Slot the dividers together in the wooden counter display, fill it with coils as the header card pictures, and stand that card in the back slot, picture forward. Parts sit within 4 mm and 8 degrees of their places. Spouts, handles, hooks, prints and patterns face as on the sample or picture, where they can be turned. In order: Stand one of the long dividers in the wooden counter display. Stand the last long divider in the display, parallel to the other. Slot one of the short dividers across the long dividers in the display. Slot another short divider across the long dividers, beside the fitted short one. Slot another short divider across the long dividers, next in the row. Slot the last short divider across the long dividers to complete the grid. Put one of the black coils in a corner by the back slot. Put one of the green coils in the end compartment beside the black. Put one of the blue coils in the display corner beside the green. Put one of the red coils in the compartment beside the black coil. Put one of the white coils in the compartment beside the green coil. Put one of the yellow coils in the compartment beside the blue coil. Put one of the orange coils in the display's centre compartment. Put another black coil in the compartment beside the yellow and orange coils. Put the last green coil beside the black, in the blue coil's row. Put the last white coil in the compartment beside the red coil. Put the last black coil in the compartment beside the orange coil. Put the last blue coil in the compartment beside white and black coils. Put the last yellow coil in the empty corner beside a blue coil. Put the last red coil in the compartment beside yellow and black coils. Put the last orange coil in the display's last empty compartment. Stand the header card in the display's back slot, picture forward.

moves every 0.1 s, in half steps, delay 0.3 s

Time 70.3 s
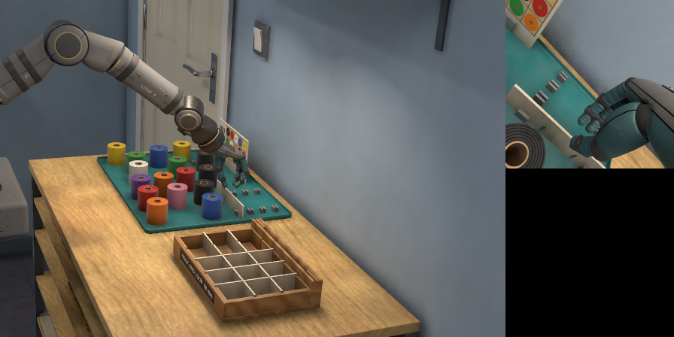C520 R496680721505600502592495539013t512526604i517552606m504552605e406595688

R500512500t500505500m500495500
Rt500505500i500496499m500495500
Rt501503498i500496498m500500499
Rt501504498i500496498m500500499
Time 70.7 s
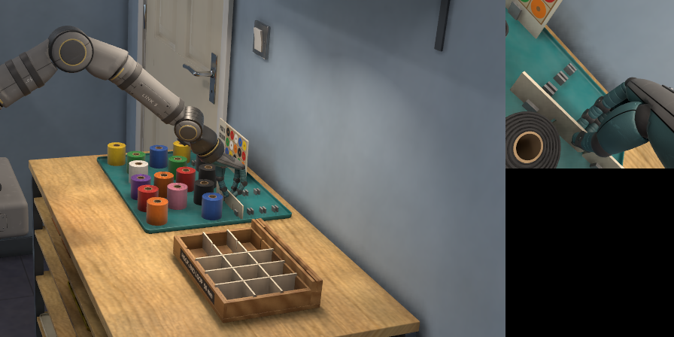C520 R496687721505600502592495539003t512531605i517546606m504547605e409598687

hold
hold
R500476498
R501452498
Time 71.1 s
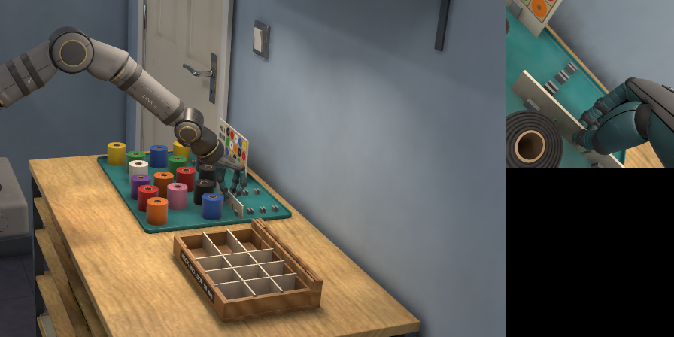C520 R496687721505600502592495539000t513532604i518544606m504545605e409598687

R502426489500504500500
R499418480500512500500
R498436459500524500500
R499460443500536500500
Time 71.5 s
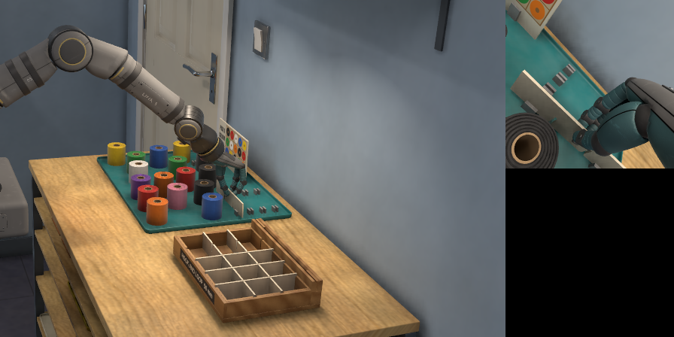C520 R496684721505600502592495539000t513532604i518544606m504545605e408597687

R499482428500544500500
R498488424500546500500e472494538
R498490424500546500500e475500541
R498492424500546500500e477506541
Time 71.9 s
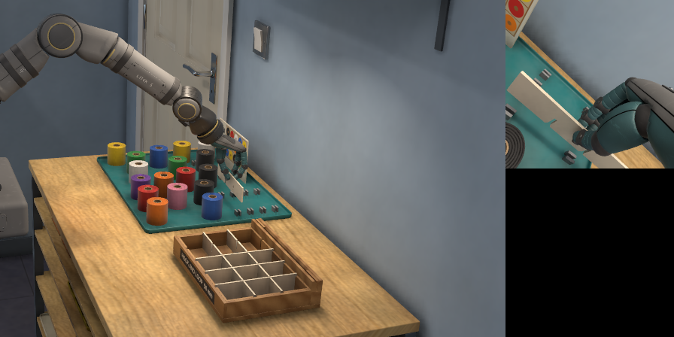C520 R496673715505600502596495529000t513532604i518544605m504546605e402591689

R500492424498548499500e483510539
R500492422498548499500e486514536
R498492422498548500500e490518535
R498492424500546500500
